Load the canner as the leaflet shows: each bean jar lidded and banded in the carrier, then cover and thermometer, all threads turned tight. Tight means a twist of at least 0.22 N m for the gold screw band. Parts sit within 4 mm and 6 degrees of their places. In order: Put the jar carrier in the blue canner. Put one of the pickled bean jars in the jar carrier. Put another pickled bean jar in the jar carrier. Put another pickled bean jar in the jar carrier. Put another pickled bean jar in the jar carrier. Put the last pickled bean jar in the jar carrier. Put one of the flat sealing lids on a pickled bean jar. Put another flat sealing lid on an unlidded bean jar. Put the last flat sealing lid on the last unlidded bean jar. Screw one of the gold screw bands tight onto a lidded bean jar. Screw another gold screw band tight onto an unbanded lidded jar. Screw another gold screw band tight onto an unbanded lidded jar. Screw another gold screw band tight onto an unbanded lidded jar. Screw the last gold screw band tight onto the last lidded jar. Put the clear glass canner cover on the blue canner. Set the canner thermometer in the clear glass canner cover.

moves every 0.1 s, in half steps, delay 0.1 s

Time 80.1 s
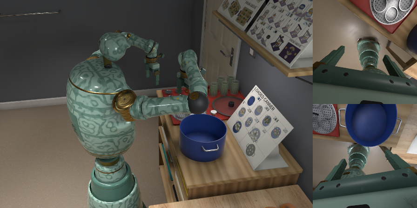C533 R539691559499600500549500413110e543652489 L495708639500600500548500412110e443656690

hold
R498502489500502500500
R495506472500506500500
R493512447500512500500 L499498498
R490518422500518500500
R486522405500522500500
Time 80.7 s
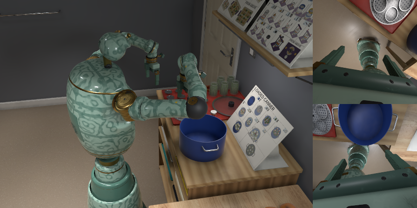C533 R538693551499600500543500410110e541654483 L495708639500600500548500412110e443656690

R486522398500522500500
R486522398500522500500
R486524398500524500500
R485524396497524499500
R484524395497524499500
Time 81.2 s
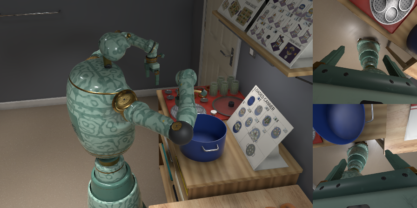C533 R535700523500600501523501403110e525664457 L495708639500600500548500412110e443656690

R485524399498524501500
R487522402498522501500
R489518420498518501500e414526462 Le499500498
R492512445497512499500e435506476 Le499500498
R496506469497508499500e461498485 Le499500498
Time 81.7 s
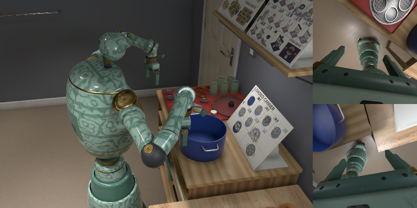C533 R531706499500600501503501400110e500677441 L495707639500600500548500412110e443656690

R499502488
R501500497
hold
hold
B500501498
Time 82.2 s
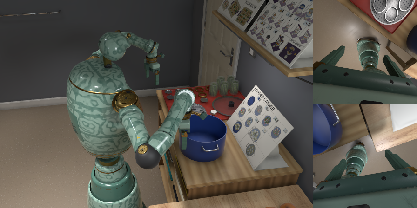C533 R531706496500600500501500400110e495676439 L495708639500600500548500412110e443655690

B500504491
B500507483
B501511474
B501515466
B501518458
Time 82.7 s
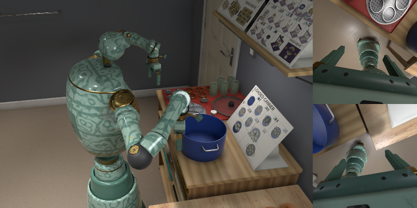C533 R525706494500600500495500400110e487676439 L498708638500600500543500410110e449655692

L498500501 B501522450
B502525444
B502527438
B502529433
B503531429
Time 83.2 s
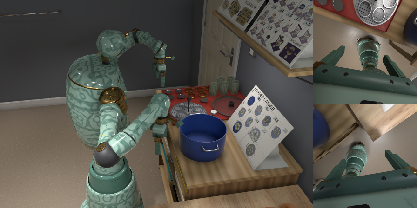C533 R504706488500600500474500403110e458676442 L508708635500600500523500403110e469655698

B503533423
B503534421
B503535421
B503536418
B503535420
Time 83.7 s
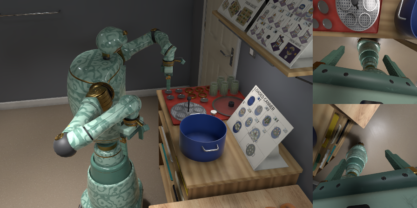C533 R474706487500600500447500415110e416676456 L520708626500600500494500400110e501655698

B504535419
B504534422
B503533425
B502531429
B502529432
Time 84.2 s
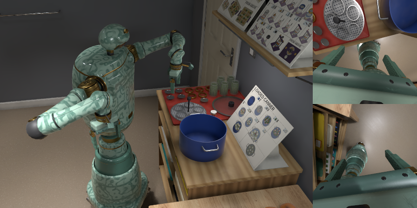C533 R444706495500600500424500435110e380676483 L530708614500600500464500407110e533655688

B502527438
B502524444
B502521452
B501518458
B501515466
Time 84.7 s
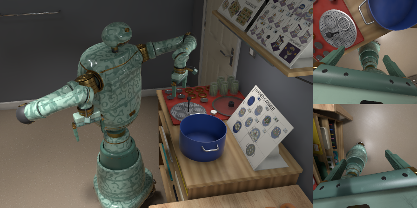C533 R425706506500600500412500452110e358676509 L534708604500600500445500416110e554655675

B501511476
B500507483
B500503492
hold
hold
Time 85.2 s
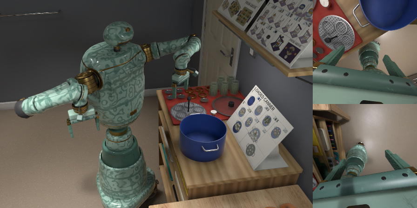C533 R419706510500600500409500459110e352676521 L535708601500600500439500420110e561655669

hold
hold
hold
hold
L506506515500498500460
L514516534500496500460
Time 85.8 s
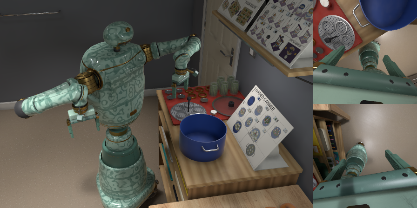C533 R419706510500600500409500458110e352676520 L535708601500600500440500420110e561655669

L524528561500496500460
L533538581500494500478
L539544592500492500500
L540548598500490500500
L541548600503490501500
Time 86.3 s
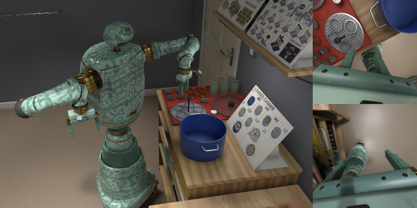C533 R419706510500600500409500458110e352676520 L543716618500600499444500417052e559663689

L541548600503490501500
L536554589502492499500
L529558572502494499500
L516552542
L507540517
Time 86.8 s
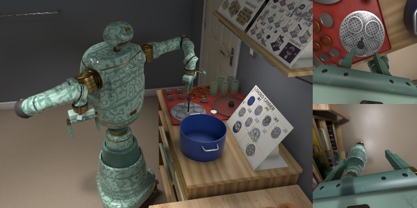C533 R419706510500600500409500458110e352676520 L553731642500600500451500413052e547672715

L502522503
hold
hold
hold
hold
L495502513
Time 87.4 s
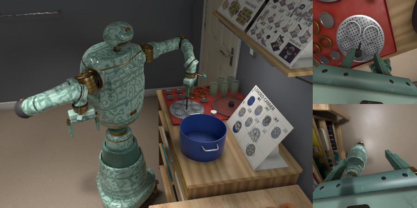C533 R419706510500600500409500458110e352676520 L554736644500600500451500413052e546674716

L492506527
L491506533
L491506530
L494504519
hold
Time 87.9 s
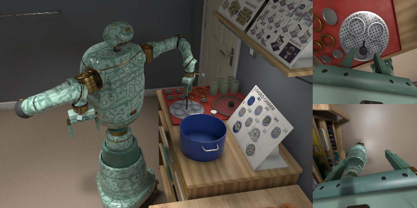C533 R419706510500600500409500458110e352676520 L552738650500600500451500413052e541674722

hold
L500514500
L501528502
L501538502
L500540500
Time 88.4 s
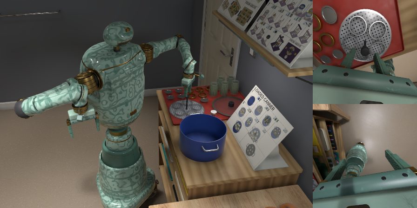C533 R419706510500600500409500458110e352676520 L552741651500600500451500413052e541675722

L498536501
L498530501
L500518500
hold
hold
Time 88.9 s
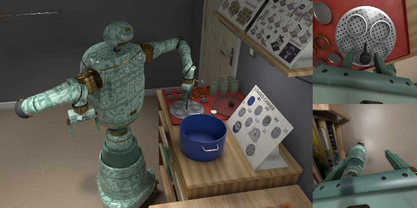C533 R419706510500600500409500458110e352676520 L552750651500600500451500413052e542676721

L498498501500498500460
L498500501500498500460
L500500500500500500460
L501500502500500500475
hold
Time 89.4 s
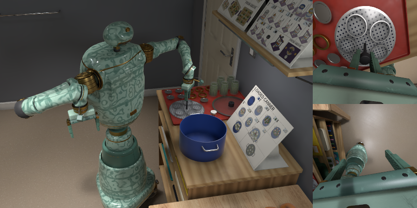C533 R419706510500600500409500458110e352676520 L552750651500600500452500413025e542676721

hold
L500480500
L500456500
L499426498
L498402497
L499390496
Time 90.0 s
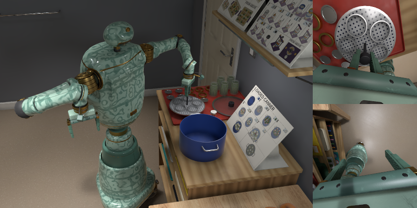C533 R419706510500600500409500458110e352676520 L552739651500600500452500412025e541675722

L499388488498502501500
L501400463
L504418432
L507450403e567468411
L507476386
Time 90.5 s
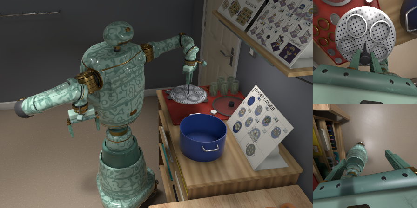C533 R419706510500600500409500458110e352676520 L553714641499600500451500413025e547670715

L507490382499500498500
L504496381
L506496380
L506496380
L506496380499498498500
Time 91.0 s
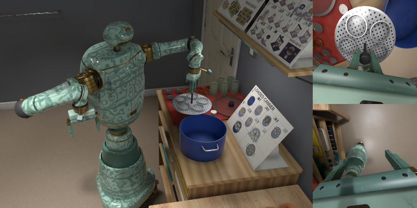C533 R419706510500600500409500458110e352676520 L554712609500600501451500413025e561664684

L506496380
L506496380
L505498383
L505498383
L505496383
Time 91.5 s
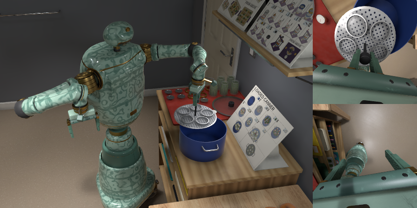C533 R419706510500600500409500458110e352676520 L556712576500600501452500412025e561662652

L506496387
L505496397497500499500
L504496420
L504496449
L501496477
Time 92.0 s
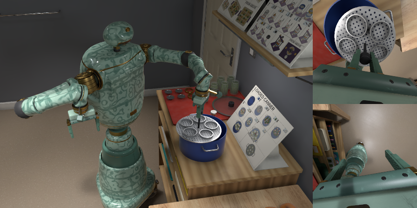C533 R419706510500600500409500458110e352676520 L557712549499600500452500412025e548664623

L501496494
hold
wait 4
L499494503
hold
hold
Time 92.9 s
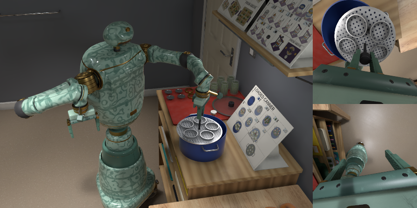C533 R419706510500600500409500458110e352676520 L557712548500600500452500412025e546664620

L498496501
hold
L504496509
L513496523
L521496539
L530496552
L528504549
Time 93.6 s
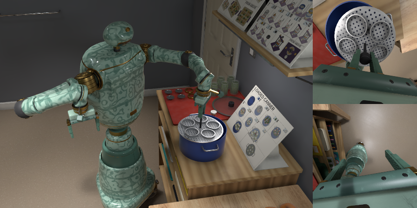C533 R419706510500600500409500458110e352676520 L560712552500600500452500412025e549664624

L517516529
L506528513
L499536503
L498548501
L499566503
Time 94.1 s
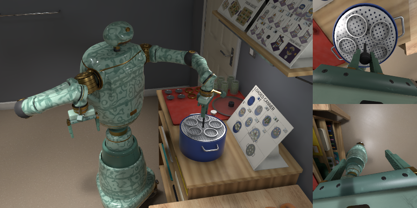C533 R419706510500600500409500458110e352676520 L564719559500600499452499412025e554668631

L499578503
L499584503502500499500
L498578501
L498568501
L498552501
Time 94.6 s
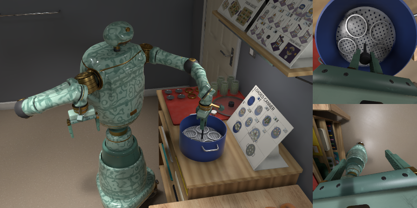C533 R419706510500600500409500458110e352676520 L564742559500600500452500412025e553682631

L498530501
L498514501
L499508503
L499504503
L500500500
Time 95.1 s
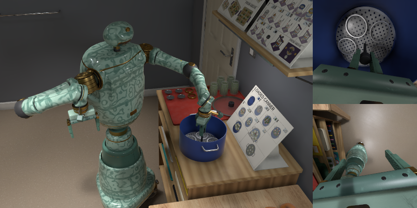C533 R419706510500600500409500458110e352676520 L564749559500600500452500412025e552686631

hold
hold
L500496500
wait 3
L498500501500500500525
hold
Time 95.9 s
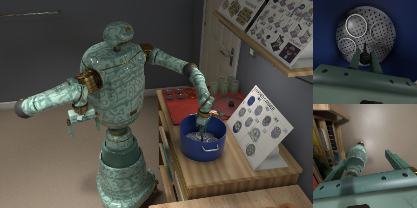C533 R419706510500600500409500458110e352676520 L564749559500600500452500412025e552686630

hold
hold
L500498500
L500484500
L498466501
L499442503
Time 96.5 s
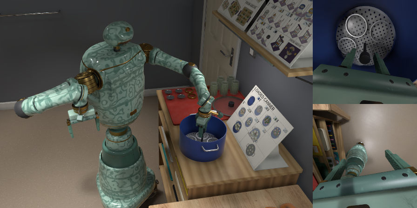C533 R419706510500600500409500458110e352676520 L564748559500600500452500412050e552685630

L500420500
L500424500
L498444501
L498470501
L500488500
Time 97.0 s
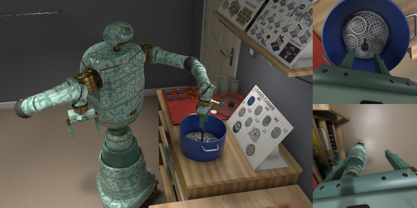C533 R419706510500600500409500458110e352676520 L564731559500600500452500412050e554676631

hold
hold
R498488501
R499474503
R500462500e504472495 Le500498500
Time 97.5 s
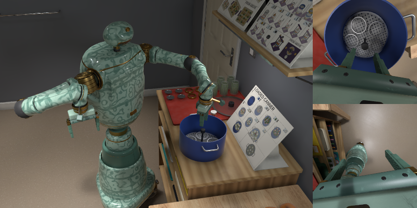C533 R419705510500600500409500458110e352676520 L564730559500600500452500412050e554675631

R500454500e503458498
R498460501e498464501
R498470501e501472502
R500484500e500486500
Re502496499
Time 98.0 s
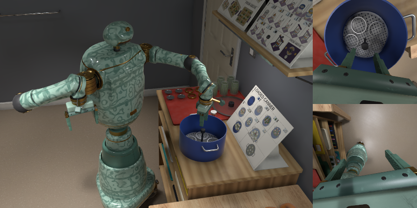C533 R419695510500600500409500458110e353668520 L564730559500600500452500412050e554674631

hold
hold
hold
R499504503e497490507
R500510500e492486513 L500498500
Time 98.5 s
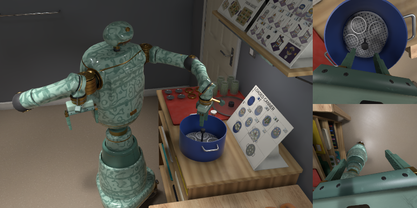C533 R419695510500600500409500458110e353667520 L564730559500600500452500412050e554674631

R500514500e491484516 Le506506501
R500518500e492488517 L500496500e508508502
R500524500e494492519 Le508510502
R500530500e495496521 Le511512502
R498532501e497498524 L498496501e511512502
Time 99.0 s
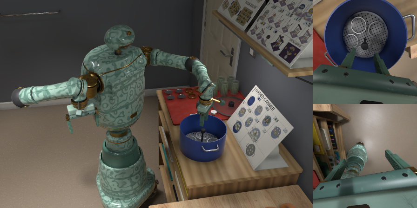C533 R419701510499600500409500459110e351664524 L564730559500600500452500412050e555677631

R499536503500500500500e497502524 Le513514501
R501538502e500504524 Le512516499
R500540500e501506526 L500498500e512516499
R500540500e502508525 Le512514499
R498540501e504510527 Le512514499
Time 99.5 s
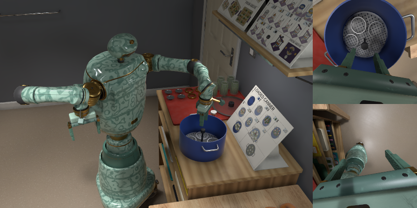C533 R420712510499600500409499459110e351664530 L564730559500600500452500412050e559681631

R498538501e505512525 Le512516499
R498536501e507514524 Le511516498
R498534501e507516524 Le511514498
R498530501e507514522 Le508512497
R498526501e506510520 L499500498e506512498
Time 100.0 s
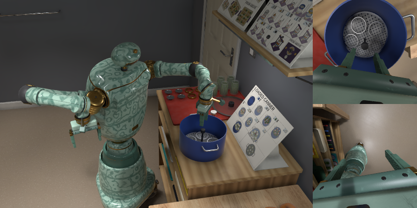C533 R419722510499600500409500458110e352668537 L564730559501600500452500412050e562685631

R498522501e508504519 Le506510498
R498516501e507500517
R498510501e505496514
Re502494511
hold
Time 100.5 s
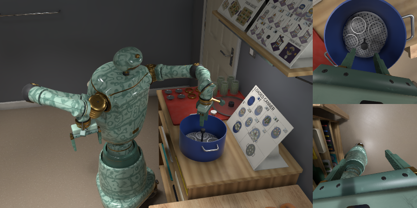C533 R419726510500600500409500459110e354669542 L564730559500600500452500412050e563687631

hold
hold
L508502519499498498523
L518502541499494498500
L533500570498486497500
L543498592497482495500
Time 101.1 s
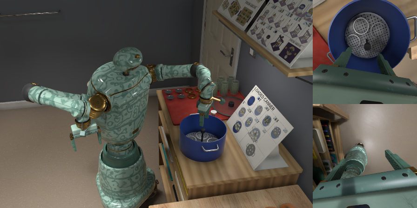C533 R419727510500600500409500459110e354669543 L566730563501600500454500411073e565687635

L550498609497480492500
L551500615497478492500
L553502617497476492500
L553502617500476493500
L555502620502478492500
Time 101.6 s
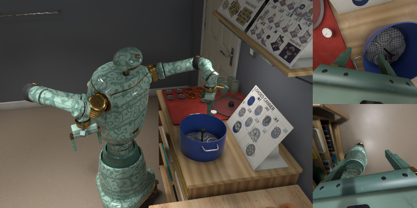C533 R419726510500600500409500459110e354669543 L580730591509600497472499404073e569688664

L555502620502478492500
L555504620502476492500
L553504621503476491500
L553504621503478491500
L554506618504478492500
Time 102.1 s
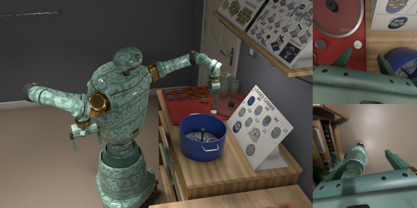C533 R419726510500600500409500459110e354669543 L595731623517599500493501400073e564692691

L555506620504478492500
L552506619503478491500
L553506621503476491500
L552504619503476491500
L551506618503478491500
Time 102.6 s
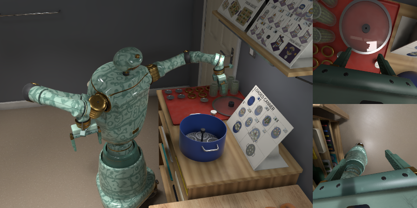C533 R419726510500600500409500459110e354669543 L610733655524597506514502401073e555698709

L552506619503478491500
L552504619505478489500
L552504619505478489500
L552504619503476491500
L552506619503476491500
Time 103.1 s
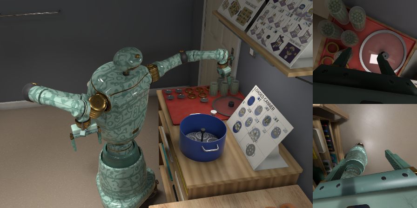C533 R419726510500600500409500459110e354669543 L625734687530594514535502406073e548702717

L552506619503478491500
L550506616502478489500
L546514607505480489500
L540524594505482489500
L525532558503488493500
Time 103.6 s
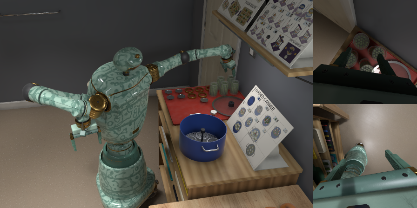C533 R419726510500600500409500459110e354669543 L639737718533592522554501416073e550702715

L511534524
L504522507
hold
hold
hold
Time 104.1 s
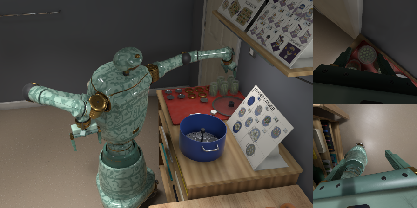C533 R419726510500600500409500459110e354669543 L643743726535590525558500418073e551703713

hold
hold
L501500497
hold
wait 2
L502500499502490499500
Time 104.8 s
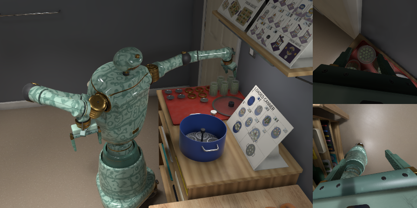C533 R419726510500600500409500459110e354669543 L643743726535590525558500418073e551703713

L504502495502478499500
L507510493502474499500
L505518494502474499500
L503528498500484500500
L500534500e503500498
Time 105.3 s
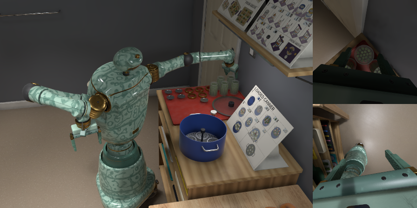C533 R419726510500600500409500459110e354669543 L644747725530590532572500431073e555703710

L498534501
L500526500
L500516500500500500500
hold
hold
